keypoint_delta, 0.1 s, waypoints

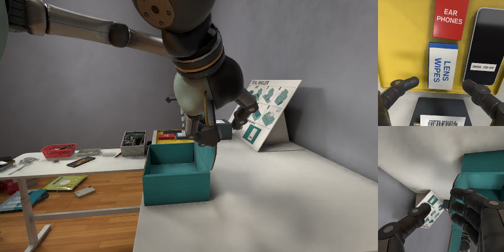R 58 80 354, 30 69 66, -95 28 14, 30, tips 0 -25 145, 23 23 147, 0 23 147, -23 23 147. L -11 200 935, 0 100 0, -13 0 99, 63, tips 0 41 139, 23 -102 130, 0 -40 140, -23 -97 134. Base. Camera 269, 0 22 98, 100 1 0

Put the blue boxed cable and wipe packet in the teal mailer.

R500500500495501501504498500t500500500i500500500m500500500r500500500 L500500501497500522502500478t500516506i500511508m500486506r500507504 B500499500
